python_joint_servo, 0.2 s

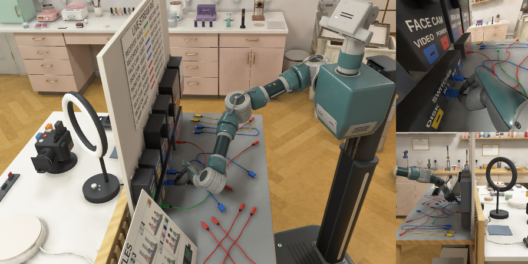R joints 76 -3 -105 54 -137 107 8, 658 -32 53, 66 -27 -70, -37 -93 1, 0, tips 13 44 122, 15 61 125, 6 44 67, -10 40 59, -21 40 53. Torso joints 731. Base. Camera 773 928 972, -17 -80 -58, -97 23 -3
arm.servo_j([1.327, -0.056, -1.829, 0.935, -2.387, 1.874, 0.132])
arm.gripper.move(0.000)
arm.move_thumb(0.013, 0.044, 0.122)
arm.move_index(0.015, 0.061, 0.125)
arm.move_middle(0.006, 0.044, 0.067)
arm.move_ring(-0.010, 0.040, 0.059)
arm.move_little(-0.021, 0.040, 0.053)
torso.move(0.731)
base.move(0.000, 0.000, 0.000)

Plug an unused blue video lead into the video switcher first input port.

arm.servo_j([1.328, -0.056, -1.834, 0.916, -2.398, 1.852, 0.121])
arm.move_thumb(0.016, 0.052, 0.119)
arm.move_index(0.018, 0.045, 0.120)
arm.move_middle(0.006, 0.044, 0.064)
arm.move_ring(-0.010, 0.041, 0.057)
arm.move_little(-0.021, 0.041, 0.052)
